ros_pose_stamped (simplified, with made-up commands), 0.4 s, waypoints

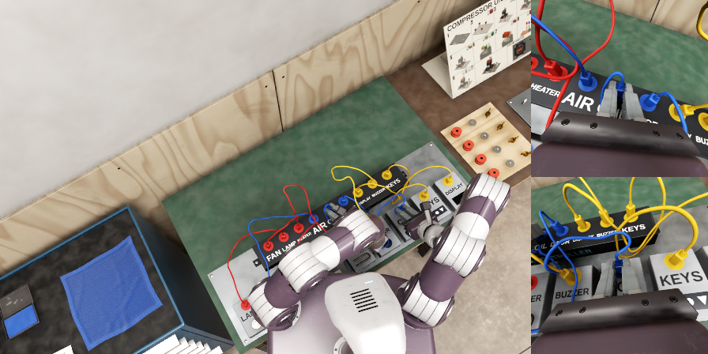R 387 -215 65, 68 39 -61, 50 -87 0, 15. L 400 21 65, 63 53 -57, 64 -77 -1, 15. Base. Camera -106 71 1554, 39 11 -91, 0 -99 -12
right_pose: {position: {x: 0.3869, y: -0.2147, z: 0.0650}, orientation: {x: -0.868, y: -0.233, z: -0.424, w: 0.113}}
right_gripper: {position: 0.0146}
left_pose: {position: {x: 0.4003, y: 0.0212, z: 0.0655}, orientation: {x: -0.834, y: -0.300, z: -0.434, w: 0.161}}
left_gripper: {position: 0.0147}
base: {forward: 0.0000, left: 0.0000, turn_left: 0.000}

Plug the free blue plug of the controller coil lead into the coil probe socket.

right_pose: {position: {x: 0.3903, y: -0.2126, z: 0.0556}, orientation: {x: -0.869, y: -0.233, z: -0.423, w: 0.109}}
right_gripper: {position: 0.0004}
left_pose: {position: {x: 0.3992, y: 0.0195, z: 0.0663}, orientation: {x: -0.835, y: -0.300, z: -0.433, w: 0.159}}
left_gripper: {position: 0.0000}
base: {forward: 0.0000, left: -0.0001, turn_left: 0.000}
